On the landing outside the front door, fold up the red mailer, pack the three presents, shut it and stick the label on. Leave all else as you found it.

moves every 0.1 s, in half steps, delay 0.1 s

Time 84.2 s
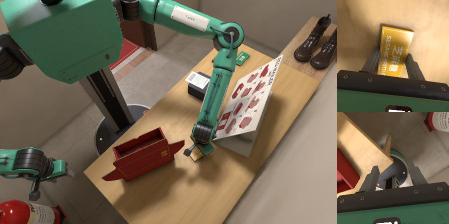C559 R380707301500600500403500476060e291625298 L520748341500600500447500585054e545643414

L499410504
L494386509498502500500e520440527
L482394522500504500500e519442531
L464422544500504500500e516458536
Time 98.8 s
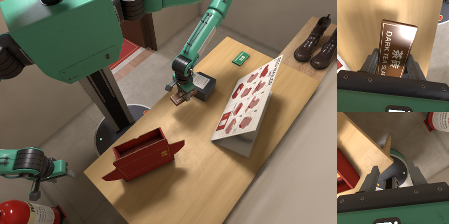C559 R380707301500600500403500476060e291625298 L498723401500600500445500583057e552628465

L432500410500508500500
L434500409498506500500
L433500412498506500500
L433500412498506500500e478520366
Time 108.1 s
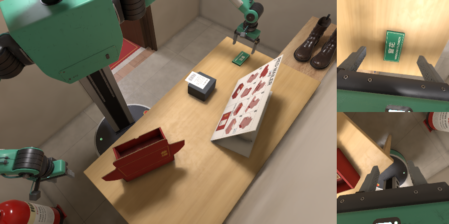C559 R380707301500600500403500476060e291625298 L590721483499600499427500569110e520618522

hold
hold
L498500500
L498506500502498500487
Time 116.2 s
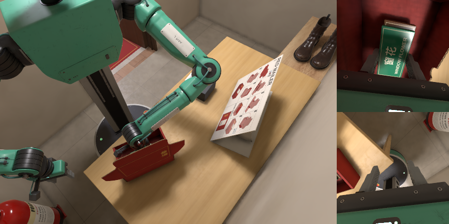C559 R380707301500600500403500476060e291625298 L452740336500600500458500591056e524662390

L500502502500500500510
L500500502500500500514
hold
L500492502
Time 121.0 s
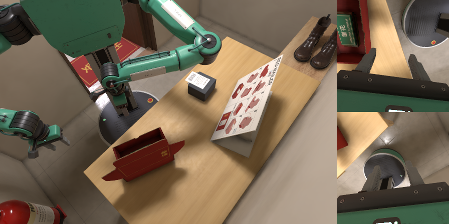C559 R370706334508600501406508467053e278625346 L437700376499600499470500595066e525645405

R537492472499464486500 L549492469498498502500
R537492472500462488496 L549494469499498504496
R537492472498462488500 L549496469499496504500
R539492471497464486500e521498483 L549496469
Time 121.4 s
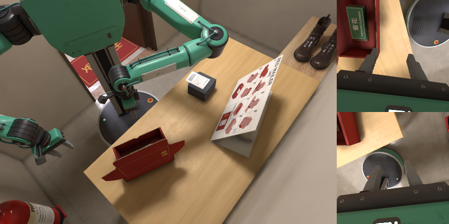C559 R379704327518598505422517440049e282625343 L448697368496600499468500595062e533641412

R537492472497464486500e523496483 L548494467498498502500
R537492472497464486497e525500483 L548494467498498502496
R537492472497464486500e525500483 L549496469498496502500
R539492471495464487500e527504482 L549496469
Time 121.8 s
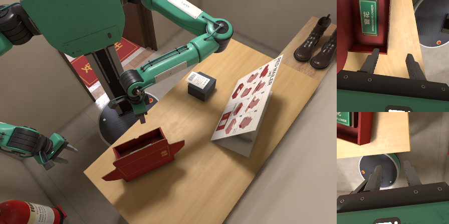C559 R387702320526596509442523422046e287625339 L458696361494600498466500594058e536640417

R539490471493464485500 L549494469498496502500
R537492472492466483500 L547494470498496502497
R537492472492466483500 L547496470498498502500
R537492472492466483500 L549496469498498502500e508488511
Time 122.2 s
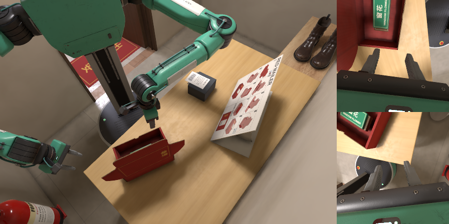C559 R394700314532594512463524410046e290626337 L467695355493600497464500593055e538639419

R537492472490466484500 L549496469498496502500
R537492472488466482500 L549494469498496502496
R537494472488466482500 L548494467498498502500
R537492472488468482500 L548494467498498502500
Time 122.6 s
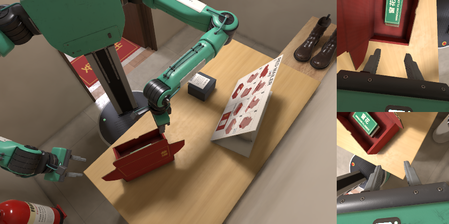C559 R402698308540590515490520403046e295628334 L477694348491600496462500593051e540637422

R537492472490468484500 L549496469498496502500
R537492472490468484500 L549494469498496502496
R537492472488466482500 L547494470498498502500
R537492472488466482500 L546494468498498502500
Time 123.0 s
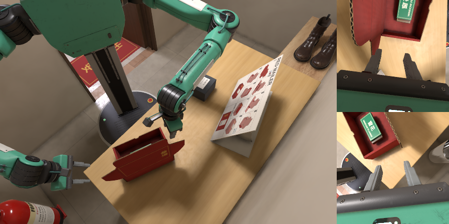C559 R410697302547586519515513402046e301632332 L488693341489599496460500592047e541636423

R537492472488468482500 L546496468498496502500
R536492476490470484500e536512488 L545496470
R521496485494480489500 L529498484e499492496
L509498496498500500497
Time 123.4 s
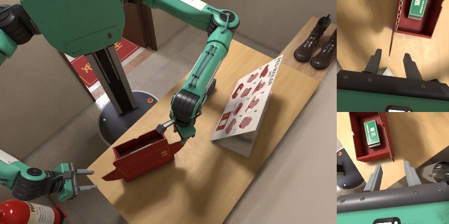C559 R417695296553582524539502408046e309635329 L497692334488599495458500591047e541636422

hold
hold
L500502502
R500500502
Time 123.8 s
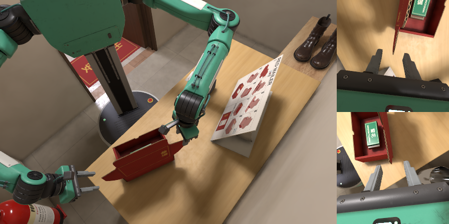C559 R418695295553581525542500409046e310635329 L499691333487599494458500591044e541635422

hold
hold
hold
hold
hold
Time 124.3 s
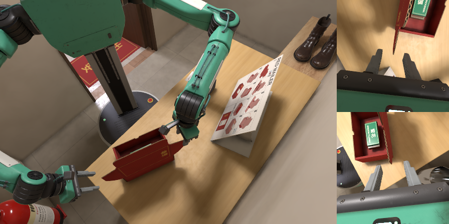C559 R418695295553581525542500409046e310635329 L499691333487599494458500591044e541635422

hold
R498500500
hold
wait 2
R512524518500502500493 L494530501500502500495
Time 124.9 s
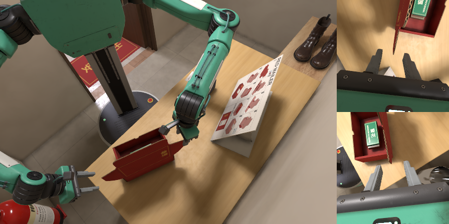C559 R418694295553581525542500409046e310635329 L499691333487599494458500591044e541635422

R525546532498504500484 L488558500500502500486
R531558532 L485568499
R529548521 L491556498
R519530512 L496536499
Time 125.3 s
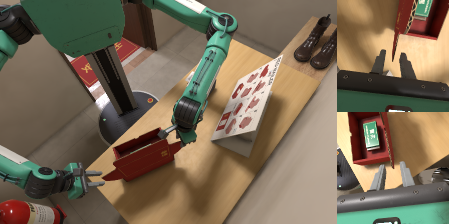C559 R423702299554581523540500409030e312639329 L497700333487599495459500591030e539639421

R508510507
L498500502
R498500502500500498485 L498500502500500500485
L500500502
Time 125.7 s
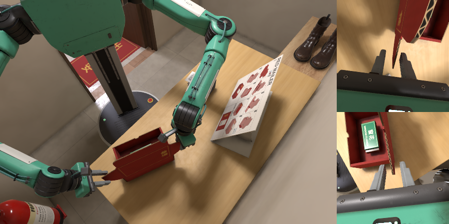C559 R425706300554581523540500408030e314641329 L496705332487599494459500591030e538641421

R498502500500500500500
hold
L498500502
R500500502500500500485 L498500502500500500485
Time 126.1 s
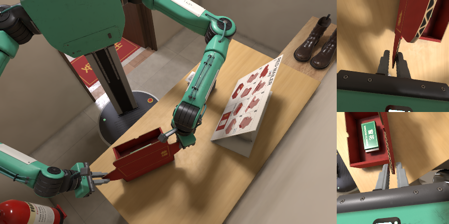C559 R425706300554581523540500408015e314641329 L497705332487599495459500591015e538641421

hold
R500500502
hold
hold
R498500511500516500500e488488500 L495500507500484500500
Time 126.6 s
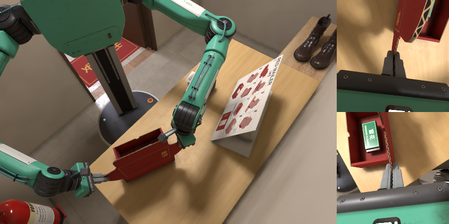C559 R425706300554581524540500408002e314641329 L496705332487599495459500591002e538641421

R497500517500532500500 L492500512500468500500
R496500521498538498500 L489500517498462500500e509498512
R496500521500538500500 L489500515500460500500
R498500521500538500500 L488502513500460500500
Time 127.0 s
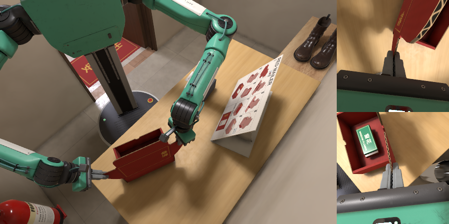C559 R424706303558581509516499401002e307637330 L495705335489599491438500579002e540641423

R500500520500540500500 L486502513500460500500
R502500520500540500500 L486500513500460500500
R504500520500538500500 L484500511500460502500
R504500520500538500500 L484502510500460502500
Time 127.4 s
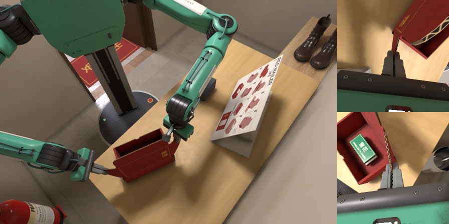C559 R424706306559581494491499400002e305635331 L493705337492599489421501561002e541642424

R504500522500538500500 L484502510500460502500
R506500521500538500500 L484500510500460500500
R508502519500538500500 L483500508500460500500e494500491
R510502518500540500500 L481502506500460502500
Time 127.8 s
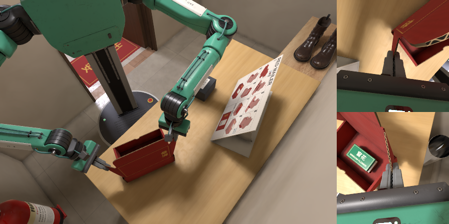C559 R425705310555581478464500407002e304638331 L490705338495599487407500536002e541644425

R510500518500540500500 L480502504500460502500
R510500518500538500500e529522494 L480502504500460502500
R512500518500538500500 L480502504500462500500
R512502518498538500500 L481502506498462500500
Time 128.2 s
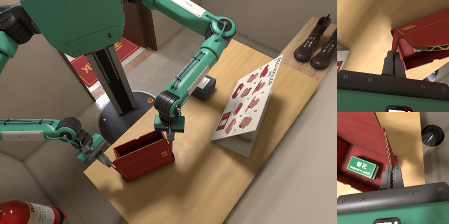C559 R427706314545581462436500424002e310644331 L487705339500599486400500504002e539645423

R514502518498538498500 L480502504496462501500
R514504518495536497500 L478504504494462501500
R514504518493536497500 L478504504492462500500
R512506518491534496500 L477506507489464498500
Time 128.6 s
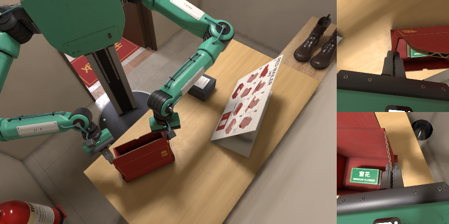C559 R429706316536579450419499441002e317650330 L483705340504599483402501480002e538647422

R510510520488532492500 L477508509485466499500e496512501
R507512525481528488500 L476512513479470496500
R504516528477524486500e533544513 L479516517474474493500
R499522527472516485500e522542516 L482522520469484490500
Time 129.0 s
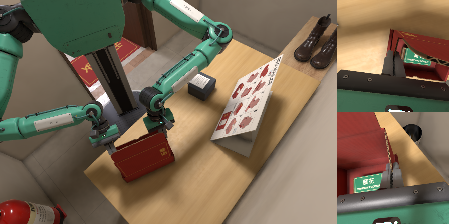C559 R430708321527569432407501464002e327661332 L479707342514595471411500455002e537651423

R497526525468508484500e510542520 L484526522467492488500
R493528526466502485500e503542522 L485530526465498487500
R493530524467500487500e503540522 L485532526465500487500
R492532522465498487500e503538522 L487534525466502485500
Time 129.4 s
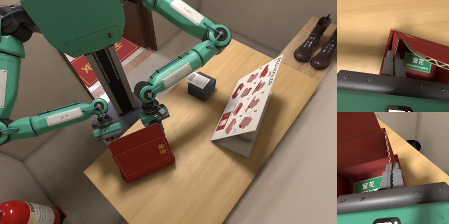C559 R429713325530550419405504468002e328667336 L477711346523585452412497452002e537655427

R492534518465496487500e503536522 L490536522466504483500
R492534518463494489500e504534522 L492538520466504483500
R493532516467496490500e508532521 L492534518470504484500
R496520511480496494500 L493524514481502490500
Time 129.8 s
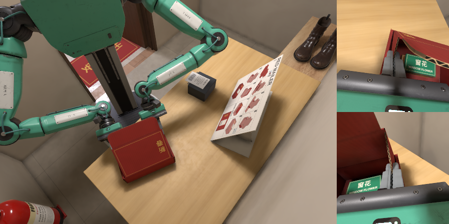C559 R427719328535524409407504465002e328675340 L475718350531566432411495455002e537664433

R499510506491498498500
hold
hold
L496504503504502497510
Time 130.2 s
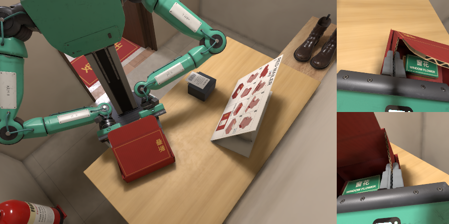C559 R427721329536517408407504464002e329678342 L475720351533561428411495456002e535667435

L498504502504504497514
L498502502504504497500
L500496508502504498500
L494474530505506497500
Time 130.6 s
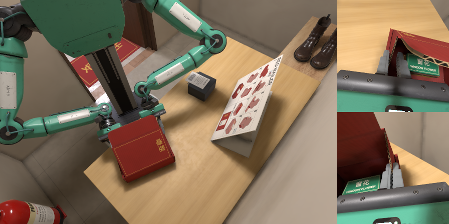C559 R427721329536517409407504464002e329678342 L475720351532562428409498458016e536667435

L490452551509510496511
L504452548517516492500e531452514
L519466533523520491508
L531474522526524488500
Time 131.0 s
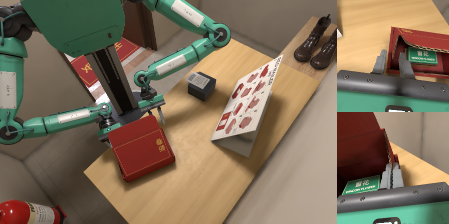C559 R427721329537517409407504463002e329677342 L475711359529567431406505466035e540661438

L533476522528524488508
L533476522529524490500
L531476520527524490507
L531474520527524490500
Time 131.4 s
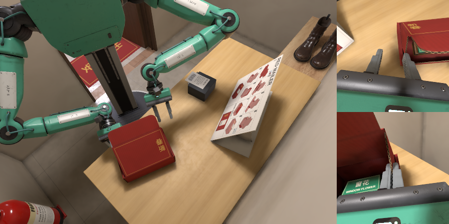C559 R427721329537517409407504464002e329677342 L482706363523577441403517485050e547649442

L526474517527526490507e519440512
L523472512527526490500
L518472507527526492505
L510472500527528492500
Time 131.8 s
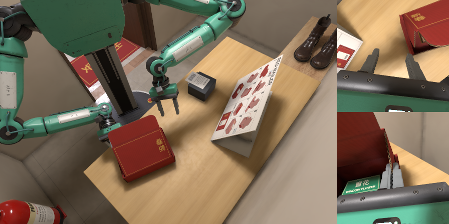C559 R427721329537517409407504464002e329677342 L488700366518587454404525510062e551634445

L503472495525528493503
L495472487523530495500
L490470482522530497503
L487470476522530497500
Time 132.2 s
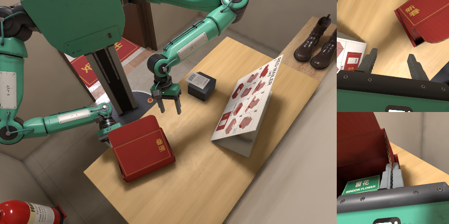C559 R427721329537517409407503464002e329677342 L488693363512593466409524535068e551627440

L485468475522530497503e484462454
L482468473522532497500
L480470472522532499500
L473474471520532500500
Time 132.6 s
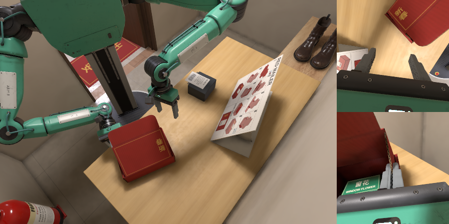C559 R427721329537517409407503464002e329678342 L484687358507598479420518558071e547620431

L462480467520532500503
L443492461518532500500
L426504456515532501500
L412514451513534501500e439504413
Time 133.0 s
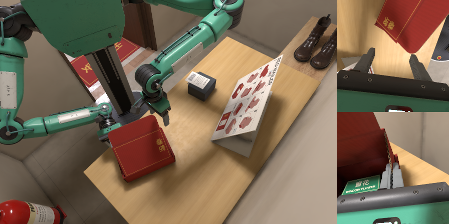C559 R427721329537517409407503464002e329678342 L473684349503600491436509576074e539619416

L408518450511534502500
L405518448511534502500
L411518453511532504500
L443510471507520503500
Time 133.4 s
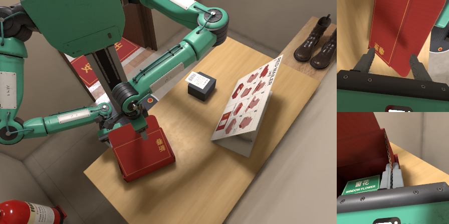C559 R427721329537517409407503463002e329678342 L454688338500600499457501590074e523621399

L478504492
hold
hold
hold
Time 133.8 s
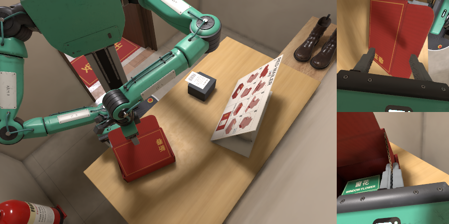C559 R427721329537517409407503463002e329678342 L451688337500600500459500591074e521622397

L500502500
L505512503
L511530506500502500500
L511542512e505514505
L500544518
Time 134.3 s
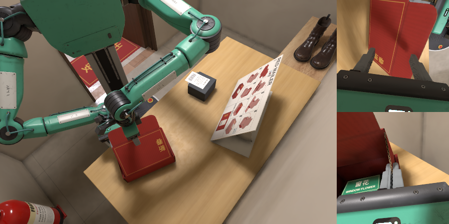C559 R427721329537517409407503463002e329678342 L453692338500600500460500592074e522624398

L492542520
L493544516
R500500502 L496548509498500498500
L498550502495500497500
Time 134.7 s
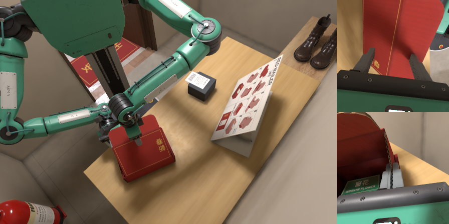C559 R427721329537516408407503463002e329678342 L452699341499600501460499592075e522627398

L503550493491500496500
L508546482485500495500
L510534480485500495500
L505518487
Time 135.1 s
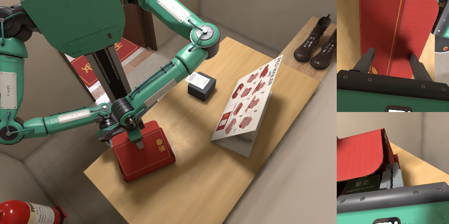C559 R427721329536517408407503464002e329678342 L453709339502600495461505592074e521632398

L503508495495500497500
hold
hold
hold
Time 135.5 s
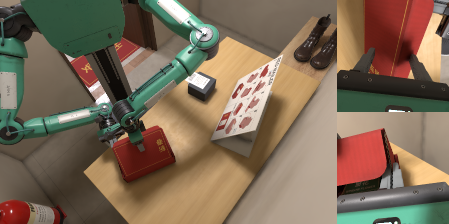C559 R427721329536517408407503464002e329678342 L453710338503600493461508592074e521632398

R498500502500500500510
R498500502500500500506
hold
R500502502
R500502502500500500507
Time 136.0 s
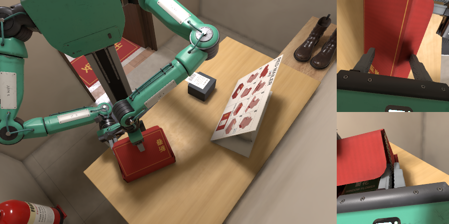C559 R427721329536517408407503464006e329678342 L453710338503600493461508592074e521632398

hold
hold
hold
R492498518
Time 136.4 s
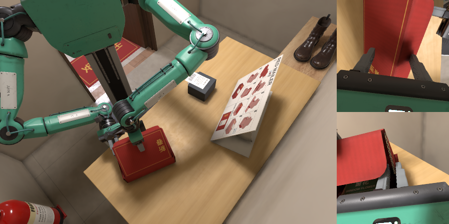C559 R427721329536517408407503464013e329678342 L453710338503600493461508592074e521632398

R480492549e491506508
R462490553507496505506e472494502
R449490521515488513500e440462488
R441494482522484518506e415434477
